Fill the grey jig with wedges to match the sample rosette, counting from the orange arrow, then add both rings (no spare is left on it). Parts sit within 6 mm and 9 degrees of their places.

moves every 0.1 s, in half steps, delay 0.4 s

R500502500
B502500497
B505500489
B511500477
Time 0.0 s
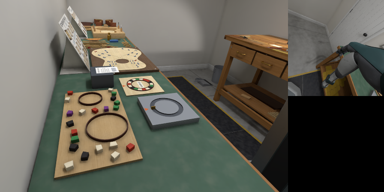C530 R662565337501600500454500411096t515488623i521606624m504606625e652435326

B517499465
B522499454
B526499446
R499502501 B529498439
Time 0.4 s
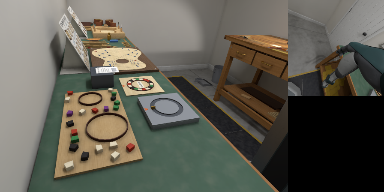C530 R659565337500600500452500412096t515488623i521606624m504606625e650435326

B533498431
B535498427
B537497423
R499502501 B538497421
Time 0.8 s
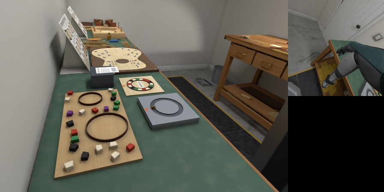C530 R637565341500600500438500422096t515488623i521606624m504606625e625435332

B538497423
B537497425
B535497428
B532498434
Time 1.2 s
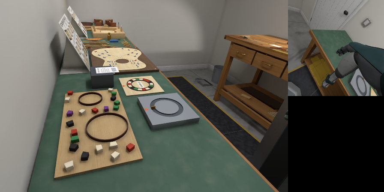C530 R612565350500600500423500436096t515488623i521606624m504606625e603435342

B529498441
B525498448
B521499458
B515499469
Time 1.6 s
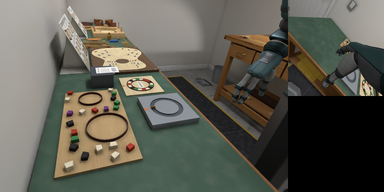C530 R587565366500600500411500455096t515488623i521606624m504606625e576435361

B510499479
B505499489
R503502497
R501502499
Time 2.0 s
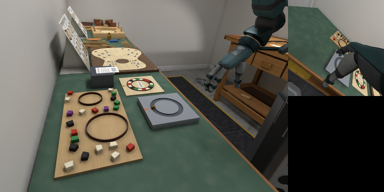C530 R573565379500600499405500468096t515488623i521606624m504606625e560435377

hold
hold
B500500500
Ri499500500m500496500
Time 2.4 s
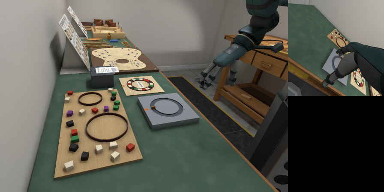C530 R571565382500600499404500471096t515488623i521606624m504606625e556435381

Ri497500500m500476497
Ri496500500m501449480
Ri495500500m502445456
Rm502465456
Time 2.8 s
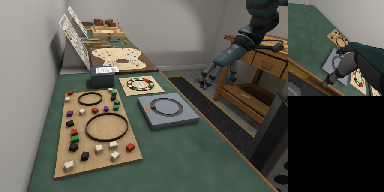C530 R571565382500600499404500471096t515488623i521606624m504606625e556435381

Rm501487473
hold
Rm500499495
hold
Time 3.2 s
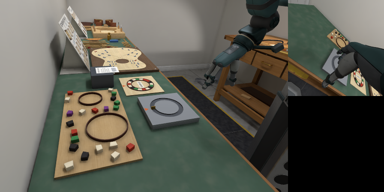C530 R571565382500600499404500471074t515488623i516605624m505549595e556435381

hold
hold
hold
R484498502501500501500t500510502i500484502
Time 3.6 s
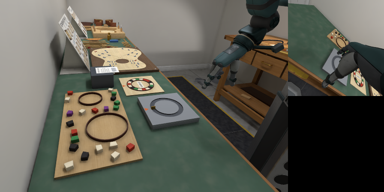C530 R571565382500600499404500471072t515488623i515605624m506544576e556435381

R465492505503500503500t500512502i500483502
R441484510506500503500t500513501i500485501
R420478512509500505500t500510500i500490500
R401472514510498507500t500509500i500490500
R389468515512496508500t500510500i500489500
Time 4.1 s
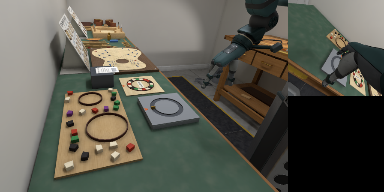C530 R568564382499600500404500471062t515493624i515597625m506544575e556434382

R382466517512494508500t500510500i500489500
R380466518512494508500t500509500i500495500
R380464518513492507500t500509500i500494500
R380466518514490508500t500509500
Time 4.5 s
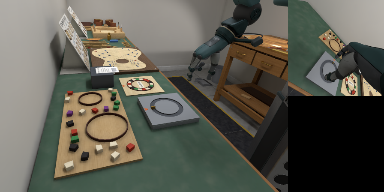C530 R550559385495600506405497470042t515506625i515581626m506544575e559423389

R379466517514490508500t500501499i500494499
R380466518513492507500t501512497i502485496m500500497
R380466518514490508500t500504499i500496499m500500499
R382466517514490508500t501511498i501492498m500500498
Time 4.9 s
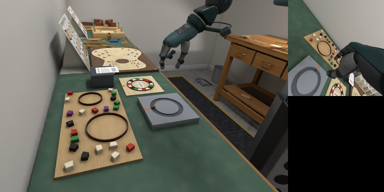C530 R523551388489598515407495464026t515517625i515573626m506544575e562413395

R382466517514490508500t499498501i498508502m500500502
R380466515514488508500
R382468517514488508500
R382468517514490508500i500502500
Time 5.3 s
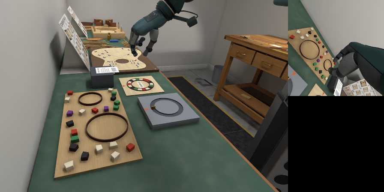C530 R497543392483595524410495456013t516526623i516563624m506543573e563412399

R382468517514488508500
R380468515514488508500
R381468514514488508500
R386470515514488508500
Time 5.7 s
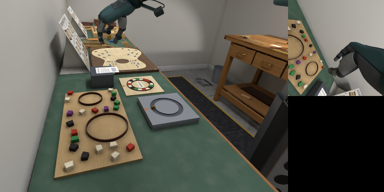C530 R471535396476591533414496449017t515524624i515569625m506544575e560416401

R398472514513490507500
R414478512511492505500
R435486507509494505500
R458492504506496506500
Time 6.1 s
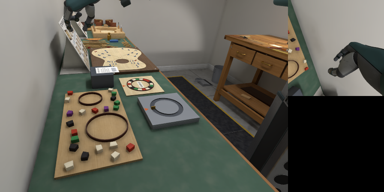C530 R444528400468586540419498441018t515524624i515569625m506544575e555428402

R480496500
hold
hold
R500504500
